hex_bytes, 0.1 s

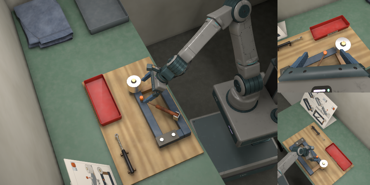R -56 1312 818, -64 77 -4, -7 0 100, 110. Camera 1475, -6 85 52, 100 7 0

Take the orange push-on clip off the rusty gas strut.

800800800800800800000
